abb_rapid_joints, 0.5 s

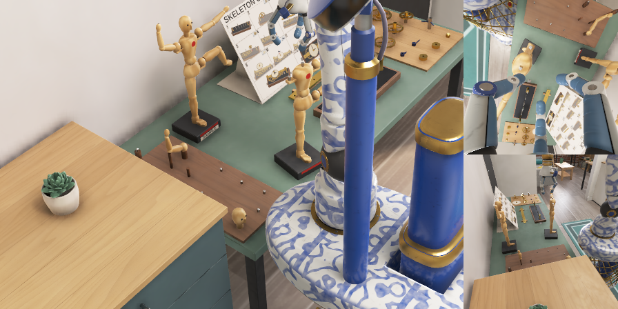R joints 34 8 -10 92 10 81 -31, 399 -248 1124, 7 12 -99, 97 -26 3, 58, tips 0 -37 147, 32 18 146, -32 18 147. Torso joints 510. Base. Camera -543 1024 2121, 52 -55 -65, -77 -63 -8
MoveAbsJ [33.9,8.5,-10.1,91.8,9.7,81.4,-30.7], vmax, fine, tool0;
g_MoveTo 57.8;
Set_thumb [0.0,-37.3,146.6];
Set_index [31.7,18.4,146.4];
Set_middle [-31.8,18.4,146.5];
Set_torso [510.2];
Set_base [0.0,0.0,0.0];

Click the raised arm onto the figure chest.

MoveAbsJ [23.9,15.8,-4.3,96.7,9.3,66.2,-21.7], vmax, fine, tool0;
g_MoveTo 57.9;
Set_thumb [0.0,-37.7,146.5];
Set_index [31.8,18.0,146.3];
Set_middle [-32.1,18.9,146.5];
Set_base [-0.1,0.0,0.0];
